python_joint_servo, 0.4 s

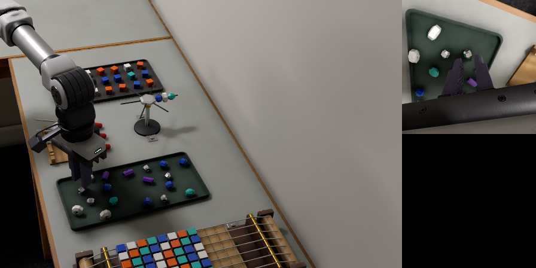R joints -52 88 98 133 98 85 78, 580 -89 44, 1 -1 -100, -36 93 -1, 19. Torso joints 640. Base. Camera 279 -969 930, 43 64 -64, 86 -50 7
arm.servo_j([-0.910, 1.530, 1.716, 2.320, 1.711, 1.482, 1.356])
arm.gripper.move(0.019)
torso.move(0.640)
base.move(0.000, 0.000, 0.000)

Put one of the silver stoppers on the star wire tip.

arm.servo_j([-0.892, 1.508, 1.772, 2.296, 1.754, 1.464, 1.346])
